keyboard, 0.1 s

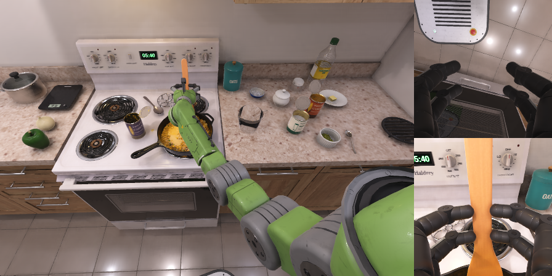R -92 546 754, -1 26 97, 100 -1 1, 17, tips 18 -17 129, 18 16 130, -18 16 130, -18 -17 129. L -223 818 -9, 0 100 0, -95 0 -30, 59, tips 18 38 147, 18 -38 147, -18 -38 147, -18 38 147. Base. Head -18 50. Camera 1643, 0 77 64, 100 0 0

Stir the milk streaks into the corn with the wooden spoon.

R> d3 s23 x15 L> d1
